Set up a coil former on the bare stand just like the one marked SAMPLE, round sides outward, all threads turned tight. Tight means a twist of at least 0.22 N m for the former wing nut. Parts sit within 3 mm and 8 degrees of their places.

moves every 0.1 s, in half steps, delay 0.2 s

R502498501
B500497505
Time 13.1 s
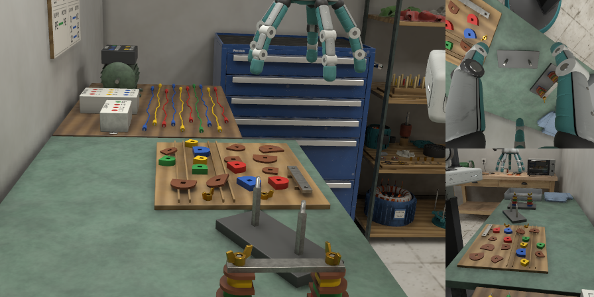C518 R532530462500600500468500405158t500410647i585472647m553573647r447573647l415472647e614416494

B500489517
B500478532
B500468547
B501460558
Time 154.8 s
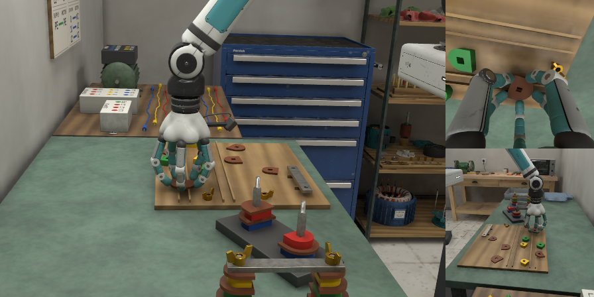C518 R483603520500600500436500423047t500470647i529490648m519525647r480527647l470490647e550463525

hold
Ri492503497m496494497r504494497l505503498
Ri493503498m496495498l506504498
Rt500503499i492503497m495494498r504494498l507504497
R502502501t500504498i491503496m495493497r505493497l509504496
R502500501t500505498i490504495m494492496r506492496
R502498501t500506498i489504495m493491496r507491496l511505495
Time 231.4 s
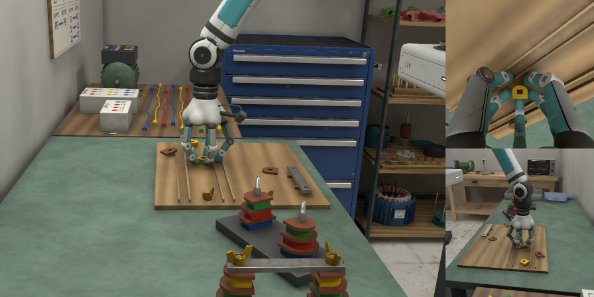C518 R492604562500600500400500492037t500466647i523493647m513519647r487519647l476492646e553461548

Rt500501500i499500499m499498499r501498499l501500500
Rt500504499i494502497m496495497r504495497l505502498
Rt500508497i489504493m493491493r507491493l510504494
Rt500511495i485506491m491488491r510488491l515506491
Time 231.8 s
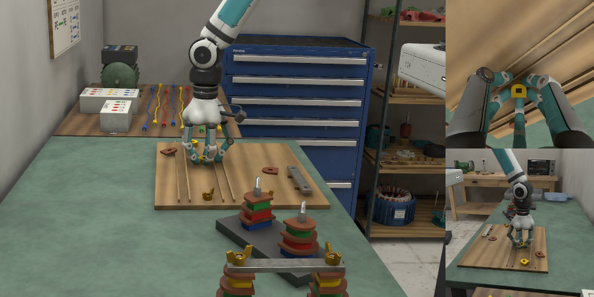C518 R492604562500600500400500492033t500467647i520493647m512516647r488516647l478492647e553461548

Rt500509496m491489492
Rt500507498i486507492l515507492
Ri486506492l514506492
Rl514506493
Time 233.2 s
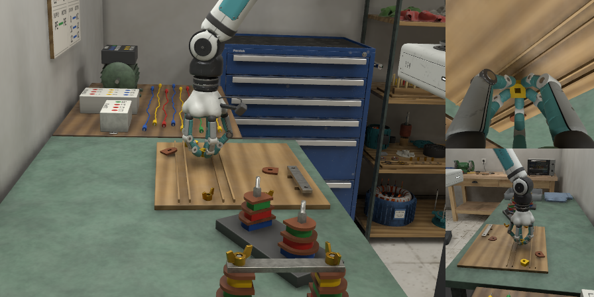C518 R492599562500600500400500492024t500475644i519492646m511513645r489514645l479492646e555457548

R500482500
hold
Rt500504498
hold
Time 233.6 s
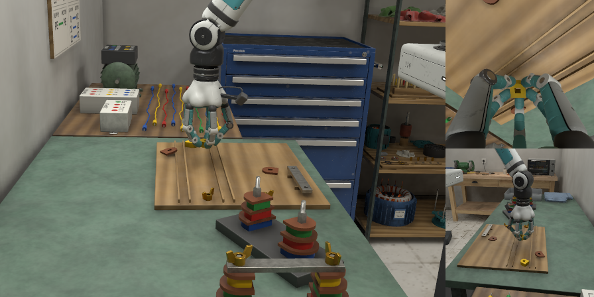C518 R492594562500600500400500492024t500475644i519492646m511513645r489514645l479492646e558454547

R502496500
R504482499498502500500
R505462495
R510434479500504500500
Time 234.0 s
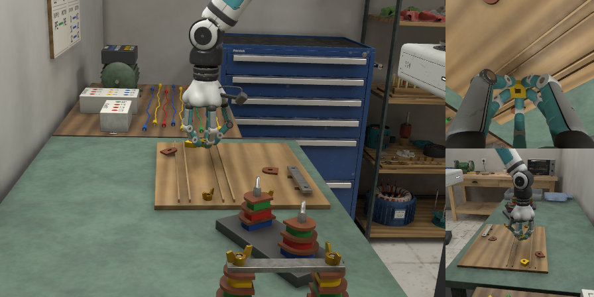C518 R492594562500600500400500492024t500475644i519492646m511513645r489514645l479492646e558454547

R515416460501508498500
R524412437500510498500
R532422417500512498500
R537436403500514498500
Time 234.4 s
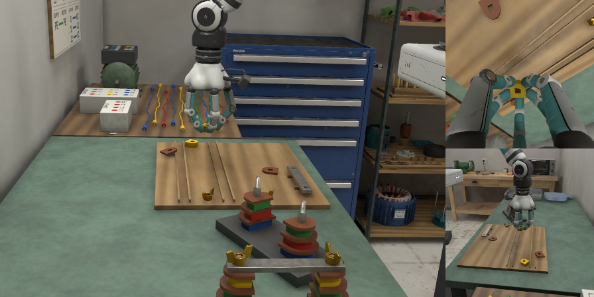C518 R494581558500600500400500496024t500475644i519492646m511513645r489514645l479492646e564445544

R540452396500514498500
R541468392499514496500
R542480388499514496500
R543490385500516498500
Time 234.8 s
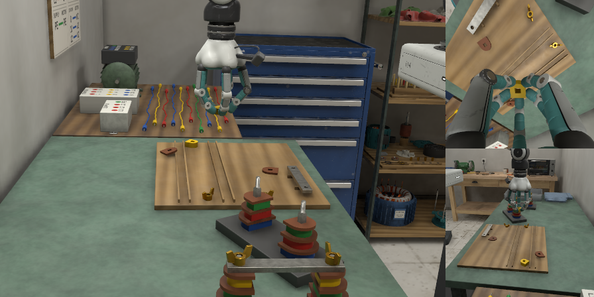C518 R502567537501600500400501506024t500475644i519492646m511513645r489514645l479492646e575434534

R543496385500516498500i487506493
R544498387497516497500
R544498387497516497500
R544500387498516499500
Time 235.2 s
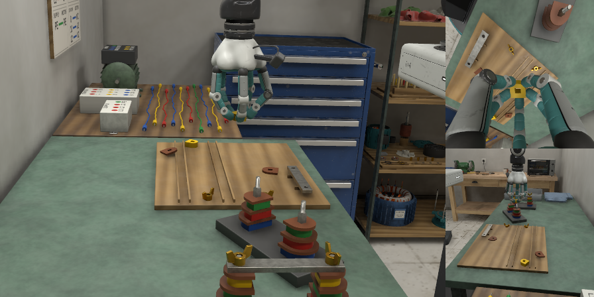C518 R511564512503600501402503517024t500475644i519492646m511513645r489514645l479492646e581430523

R544500387498514499500m492491494
R542498388498514499500
R541498386498514499500
R542500388498512499500m491491494
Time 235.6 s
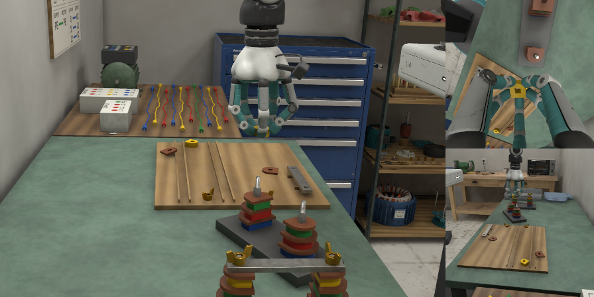C518 R520564486504600500404504529024t500475644i519492646m511513645r489514645l479492646e585429513

R541500392498510499500
R536500407498508499500
R530500425498506499500
R519500450498504499500
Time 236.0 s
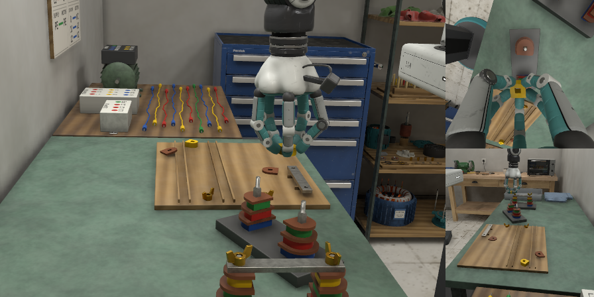C518 R529564461505600499408505538024t500475644i519492646m511513645r489514645l479492646e587431503

R513500475
hold
R502498500
Rt500504498
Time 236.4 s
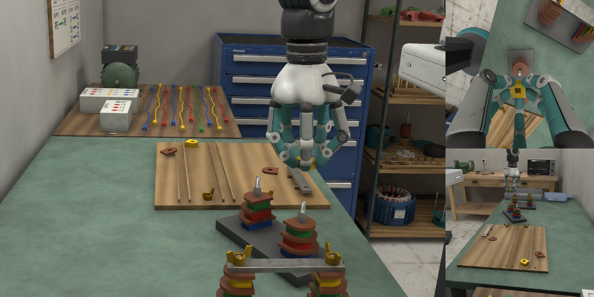C518 R534565449506600498409506541024t500475644i519492646m511513645r489514645l479492646e588433498

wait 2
Rm491491493
hold
R501496506
hold
R503498503
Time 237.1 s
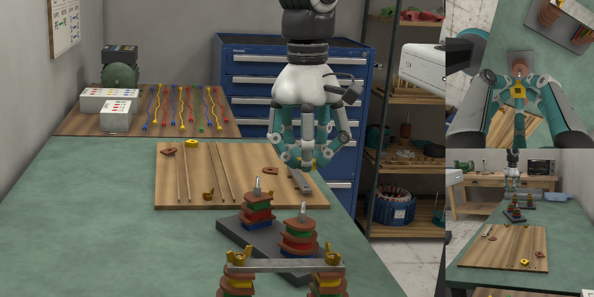C518 R534565449506600498409506541024t500475643i519492646m511513645r489514645l479492646e588433498

hold
hold
R502516501
R502536501502500501500
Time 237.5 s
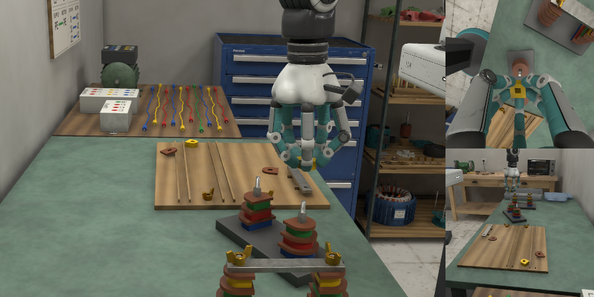C518 R534565449506600498409506541024t500475643i519492646m511513645r489514645l479492646e588433498

R502544501
R502542501
R502534501r508490494
R500528502
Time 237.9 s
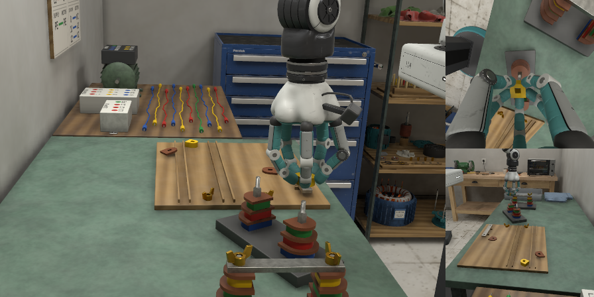C518 R534573449506600499409505541024t500475643i519492646m511513645r489514645l479492646e585436495

R500524502
R500522502
R503520503
R503520503
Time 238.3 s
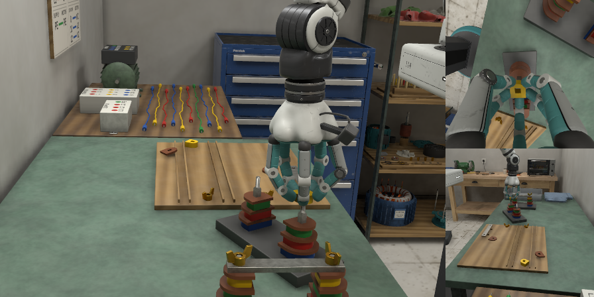C518 R534579449505600499409505541024t500475643i519492646m511513645r489514646l479492646e582439492

R502520501
R502520501
R500516502
R502512501r509490493
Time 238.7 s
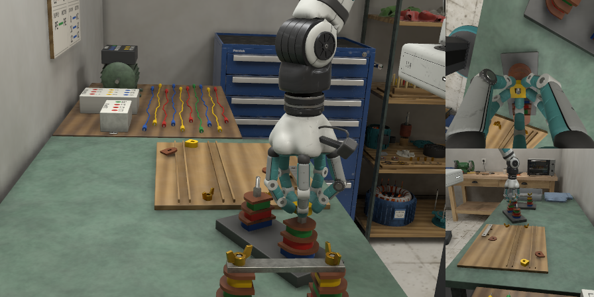C518 R534584449505600499409505541024t500475643i519492646m511513645r489514646l479492646e580442491

R502508501
R502506501t500503499i490505495m493493495r507492495l511505495
R502504501t500501499i497502498m498498498r502497498l504502498
Rt500499500i501500500m501500500r499500500l499500500
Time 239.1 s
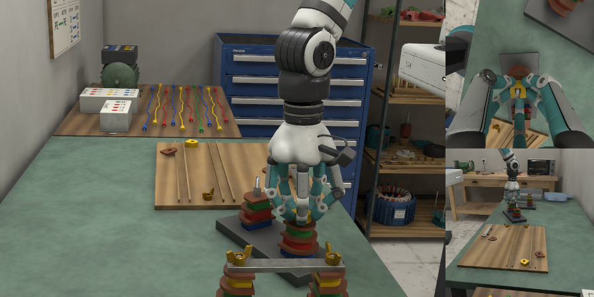C518 R534587449505600499409505541024t500475643i519492646m511513645r489514646l479492646e579444490

hold
Rt500499500m500501500r500501500
Rt500499500i501500500m500501500r500501500l499500500
Rt500497500i503499499m501502499r499502499l497499499
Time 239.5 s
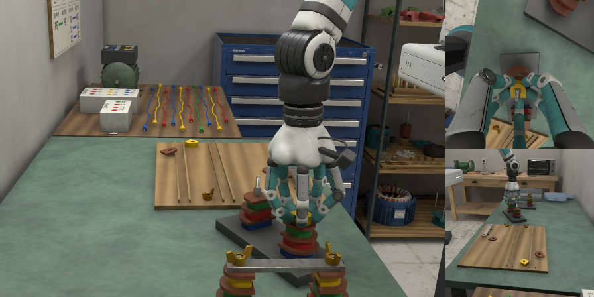C518 R534588449505600499409505541027t500474643i520492646m513514646r488516646l477491647e578444489

Rt500493502i508498500m505508500r495507500l492497500
Rt500492502i510498500m506510500r493510500l492498500
Rt500494502m506510501r494509501
hold
Rt500500501
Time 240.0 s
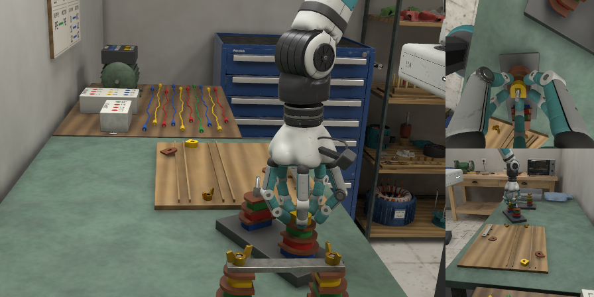C518 R534588449505600499409505541041t500467645i527490646m516520645r484521646l471489646e578444489

Ri502500501
Rt500502500
Rt500501500
R501494504
R501478504
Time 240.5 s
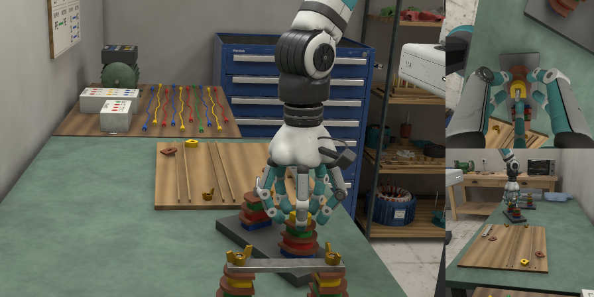C518 R534588449505600499409505541051t500466646i532490647m520526646r481527647l468489646e578444489

R501458504t500501500i498501499m499500500r501499500l501501500
R500428508t500500501l500501500
R495406522500502500500t500506498i490503496m495493497r506492496l509503497
R483412557t500501500i499500500m500500501r501499500l501500500
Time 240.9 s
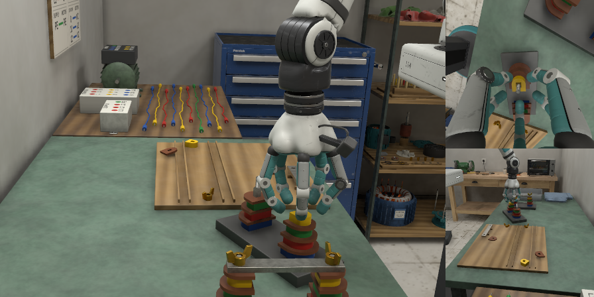C518 R534581449505600499409505541050t500467646i531490647m520527646r481526647l469490646e580441491

R470434593500502500500t500502500i499500500m499499500r501498500l502501500
R463464615t500508497i491503496m494492496r506492496l510503496
R461486622502502500500t500500501i501500501m500500501r499502501l499500501
R459496624502504501500t500498501i503499502
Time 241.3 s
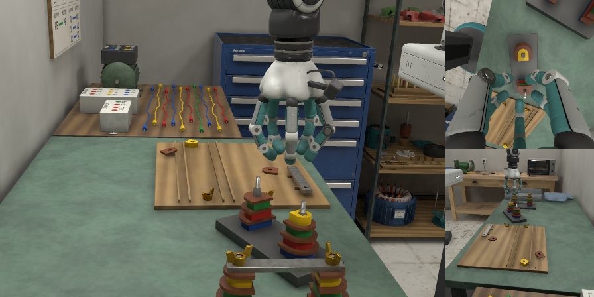C518 R529565464505600498409505542043t500469646i528491645m518524646r483523646l472491646e587431503

R459498624
R461500626502502501500
R459500626502504501500
R459500624
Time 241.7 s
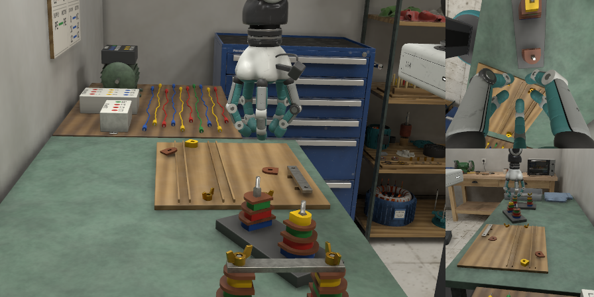C518 R519564491505600499410505544044t500470646i528491646m517524647r483524646l472491646e585429514

R459500624500504502500
R459498624501504504500
R459498626503504503500
R459498624
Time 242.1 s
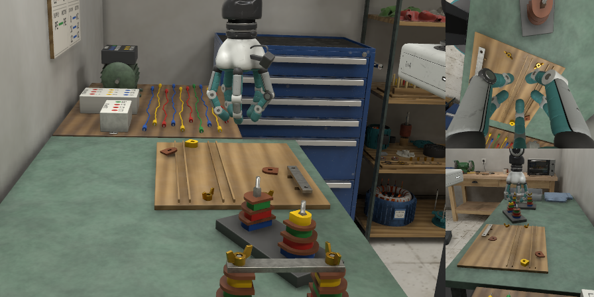C518 R510564518504600498412504546045t500469646i529491647m518524647r482525647l471491647e581430525

R459500624502502501500
R459500624502504501500
R459500624503504503500
R461508624
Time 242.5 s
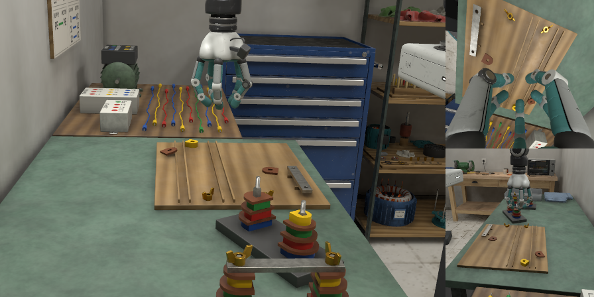C518 R501564546502600499413503548045t500469646i529491647m518524647r482525647l471491647e576433536

R461518622500504502500
R462532618500504502500
R462548611
R468566600502502501500
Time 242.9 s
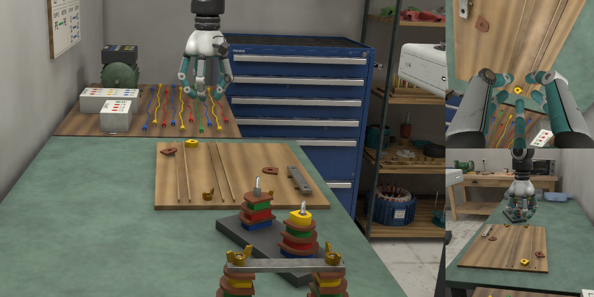C518 R491567573501600499414502551045t500469646i529491647m518524647r482525647l471491647e569441548

R472580584
R481582560503502503500
R489576533
R497552513
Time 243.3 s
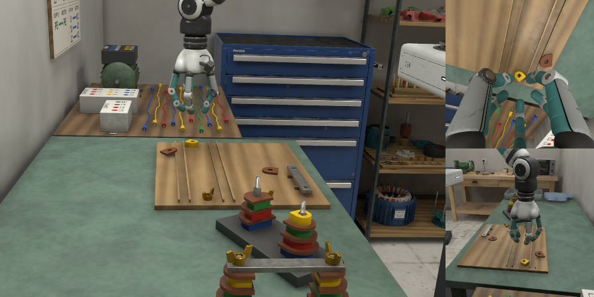C518 R484583594501600499415501552045t500469646i529491647m518524647r482525647l471491647e560457560

R500530502
R501510498
R501502498
hold
